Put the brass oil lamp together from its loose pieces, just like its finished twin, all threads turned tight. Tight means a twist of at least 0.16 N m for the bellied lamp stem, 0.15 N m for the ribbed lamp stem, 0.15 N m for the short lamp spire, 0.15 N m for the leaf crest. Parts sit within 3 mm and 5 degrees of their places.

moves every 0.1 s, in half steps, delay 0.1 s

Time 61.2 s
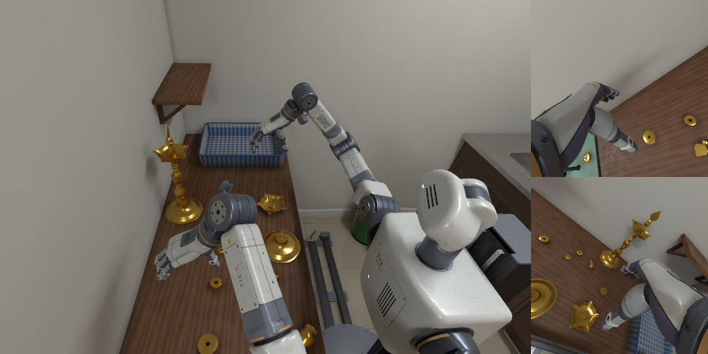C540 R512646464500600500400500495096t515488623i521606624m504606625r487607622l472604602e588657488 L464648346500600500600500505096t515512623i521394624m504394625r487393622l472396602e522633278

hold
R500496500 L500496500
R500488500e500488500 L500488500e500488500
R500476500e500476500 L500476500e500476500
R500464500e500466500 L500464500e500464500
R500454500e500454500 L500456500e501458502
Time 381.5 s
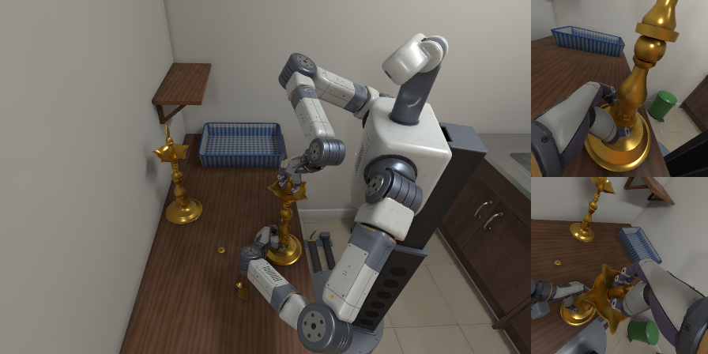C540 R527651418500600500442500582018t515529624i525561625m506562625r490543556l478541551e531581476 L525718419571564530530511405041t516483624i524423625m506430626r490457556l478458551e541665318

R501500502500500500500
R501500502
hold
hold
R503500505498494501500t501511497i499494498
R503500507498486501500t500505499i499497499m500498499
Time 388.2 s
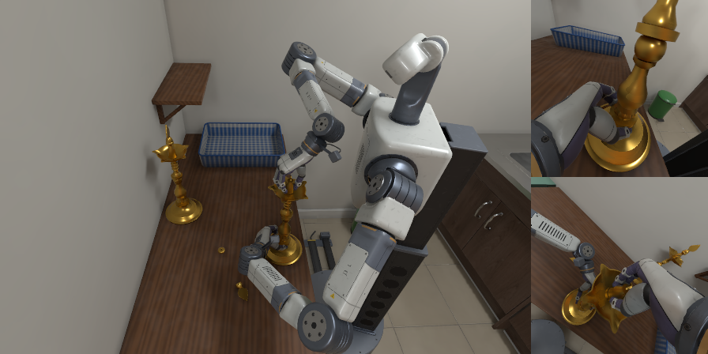C540 R527651418501600500400501498018t516529624i524561626m506561625r490542556l478541551e532579495 L526718419571564530530511405041t516483624i524423625m507430626r490457556l478458551e541665318

R500500504500616500500e490504399
R499500507500614500500
R501500506503596501500t499512497i499493498m500496498r500501500l500501500
R502500504503554501500
R500500504500518500500
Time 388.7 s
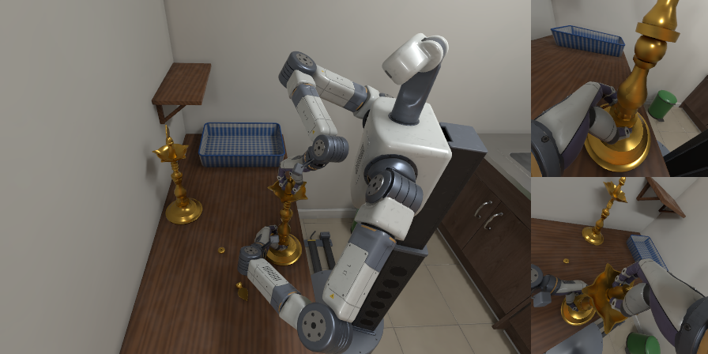C540 R527651418500600501440499580018t515528624i524561626m506561625r490542556l478542551e531582476 L526718418571564530530511405041t516483624i524423625m507430626r490457556l478458551e541665318

hold
hold
R502500504500500500500
R501500502
hold
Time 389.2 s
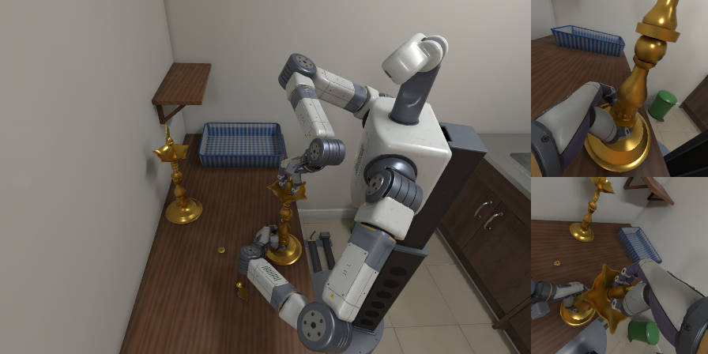C540 R526651418500600501443499582017t514528624i524561626m506561625r490543556l478542551e531582475 L525718419571564530530511405041t516483624i524423625m507430626r490457556l478458551e541665318

hold
hold
R501500506498494501500t501510498i499495499m500497499
R503500505498486501500t500504499i500498499m500499499
R503500505499470498500t500499500i500501500m500501500
R501500506499450498500t499497500i500503500m500503500
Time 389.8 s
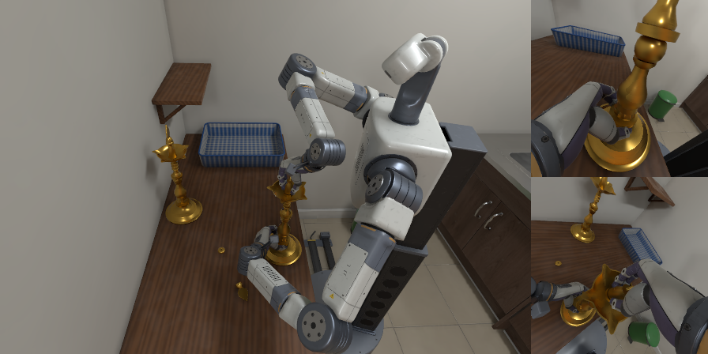C540 R527651418499600500438499579019t515528624i525561626m506561625r490543556l478542551e531581477 L525718418571564530531511405041t516483624i524423625m507430626r490457556l478458551e541665318

R501500506499424498500t499495500i499505500m500505500
R500500504498404501500t499494500i500510500m500508501r500498504l500500502
R499500503498396501500t500497500i499508500m500507501r500499504l501498505e506498588
R498500501498394501500t501499500i500504500r500497504l501497505
R498500501500394500500t501501500r500499505l501498505
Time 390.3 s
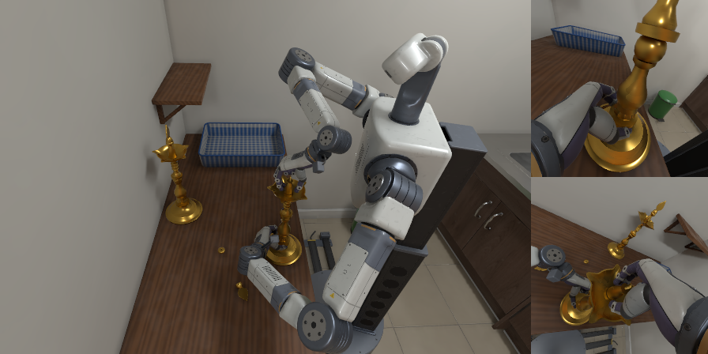C540 R526651419500600500401500516034t514522624i524571626m506569625r490541560l478541554e532581496 L526718419571564530531511405041t516483624i524423625m507430626r490457556l478458551e541665318

R499500503500396500500m501501500r500499505l500500503e518528609 L499500503
R501500502497394499500r500501503l500500502
R500498500497396499500r500500502l500500502
R498500501497404499500r500500502e526524574
R497500499497412499500e521512550
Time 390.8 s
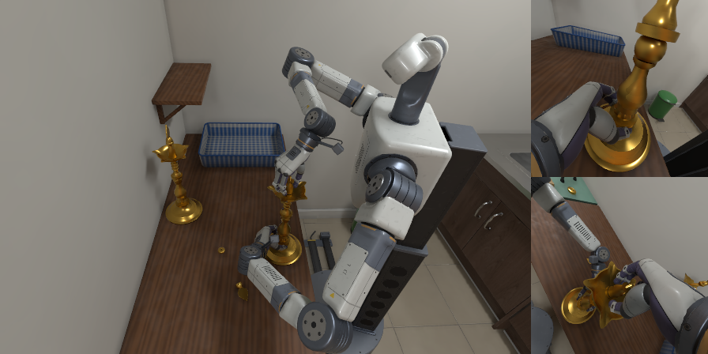C540 R527651419500600501429501430034t515522624i524571626m507571625r490540565l479539559e537589520 L526718419571564530531511405041t516483624i524423625m507430626r490457556l478458551e541665318

R497498499497418499500
R497498499497418499500 Lt506466491
R497498499498418501500e491542504
R497500499498416501500
R497500499500410500500
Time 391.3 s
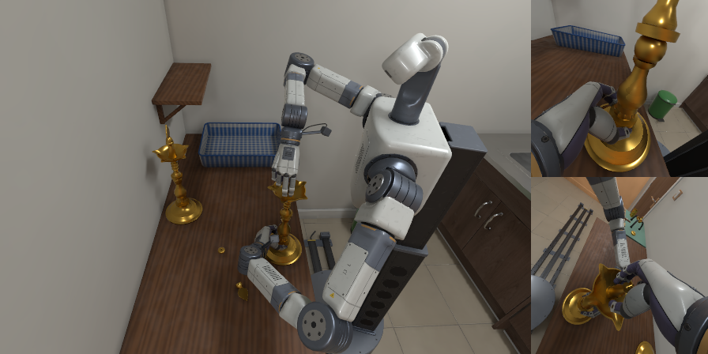C540 R526651419500600501495501400034t515522624i524571626m507571625r490540566l479539559e536598523 L526718419571564530531511405041t516483624i524423625m507430626r490457556l478458551e541665318

R500500500500404500500
R500500500500398500500e466550437
R500502500500398500500
R502500499500396500500
R502500499500396500500e474510411
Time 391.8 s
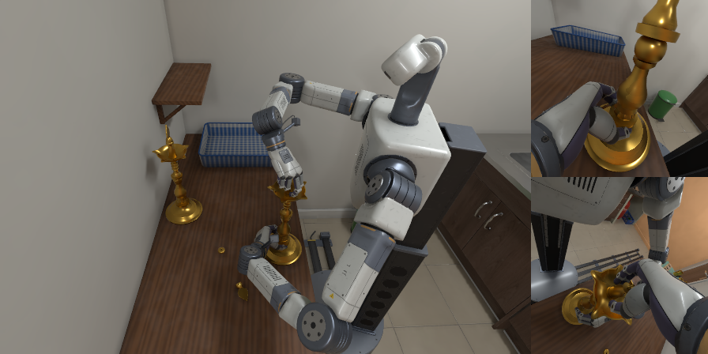C540 R526651419500600500567500426034t515522624i524571626m507571625r490540566l479539559e530610511 L526718419571564530531511405041t515483624i524423625m507430626r490457556l478458551e541665318

R500500500500396500500e479486408
R500502500501396502500e487444407
R500502500501394502500e494442412
R500500500501422502500e499454432
R500500500500462500500
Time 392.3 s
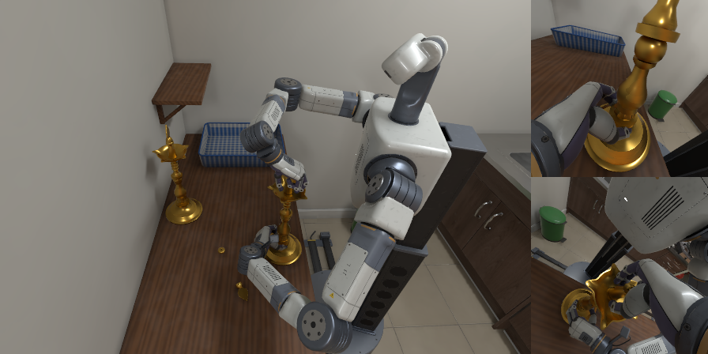C540 R527651418500600500598500519034t515522624i524571626m507571625r490540566l479539559e525603486 L525718419571564530531511405041t515483624i524423625m507430626r490457556l478458551e541665319

R499500503
hold
hold
hold
hold
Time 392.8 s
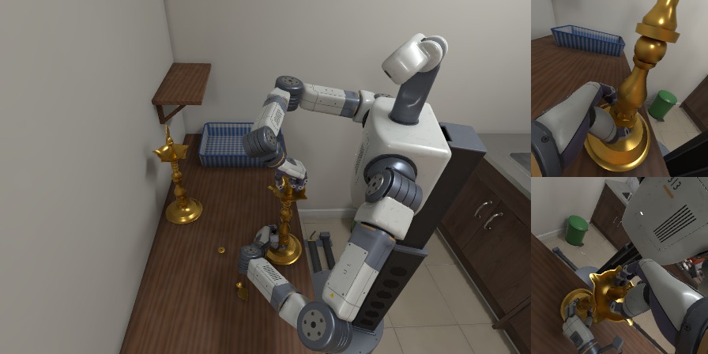C540 R526651418500600500596500527034t515522624i524571626m507571625r490540566l479539559e525602485 L525718419571564530531511405041t515483624i524423625m507430626r490457556l478458551e541665318

Re497518499
Re496532502
Rt500505500i500494500m500495500e496542502
R501500502500502500500
R501500502500504500500t500505500i500493500m500495500e500500504
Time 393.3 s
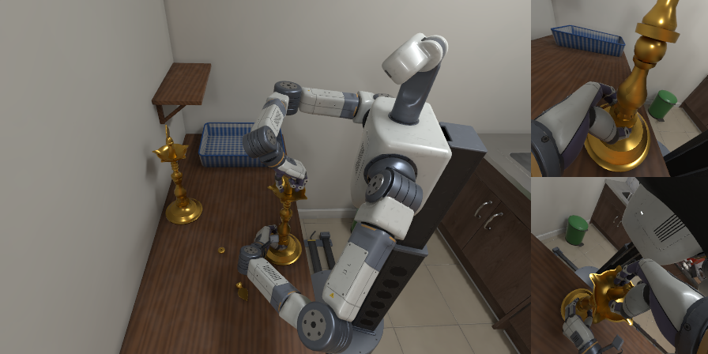C540 R526651418500600499596500527029t515525624i524568626m507569626r490540566l479539559e524608485 L525718419571564530531511405041t515483624i524423625m507430626r490457556l478458551e541665319

R498500501500508500500t500504500i499493500m500494500e501496506
R498500501500514500500t500504500i500493500m500495500e500506509
R500500500500528500500t500499500m500494500
R498500501500546500500t500504499i499497499m499498499r500500499
R498502501500574500500t501510497i498495497m499496497r500500497l500500498
